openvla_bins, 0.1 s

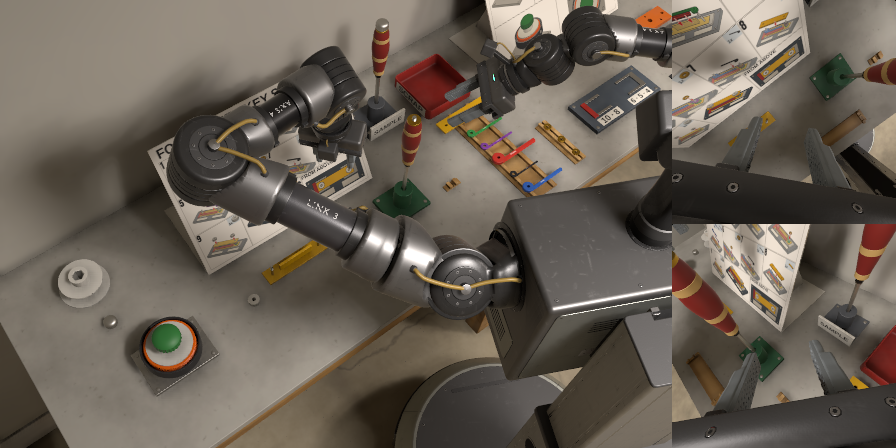R 235 -231 1468, -76 34 56, -1 -86 51, 55. L -1 -122 1360, 5 36 93, 97 22 -13, 48. Camera 1359, 0 -51 -86

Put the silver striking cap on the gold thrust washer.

128 128 128 128 128 128 128 113 135 133 126 123 119 110
